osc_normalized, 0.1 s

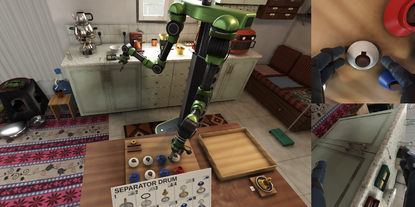R 445 -649 151, 50 -60 -62, 40 -47 79, 126, tips 0 -75 146, 12 74 147, -12 74 147. L 478 451 38, 0 -1 -100, 96 27 0, 64, tips 0 41 146, 12 -40 147, -12 -40 147. Base. Camera 904 835 902, -42 -65 -64, -86 51 6

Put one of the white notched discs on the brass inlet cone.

[0.000, 0.000, 0.000, 0.000, 0.000, 0.000, -1.00, 0.000, 0.000, 0.000, 0.000, 0.000, 0.000, 0.000, 0.000, 0.000, 0.000, 0.000, 0.000, 0.000, 0.000, 0.000, -0.03, 0.000, 0.000, 0.000, 0.000, 0.000, 0.000, 0.000, 0.000, 0.000, 0.000, 0.000, 0.000]
